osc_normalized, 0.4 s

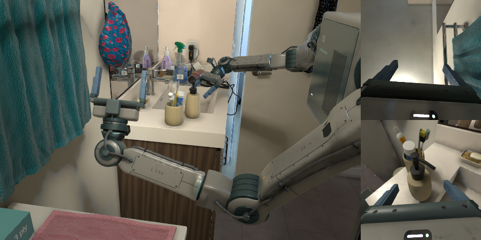R 519 -682 123, 60 56 -57, 68 -73 0, 110. L 658 18 389, -1 -50 87, 100 7 5, 110. Camera 381 760 597, 14 -91 -40, -99 -16 2

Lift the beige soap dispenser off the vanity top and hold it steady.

[0.101, 0.093, -0.056, -0.002, 0.005, -0.084, -1.00, 0.000, 0.000, 0.000, 0.000, 0.000, 0.000, -1.00]
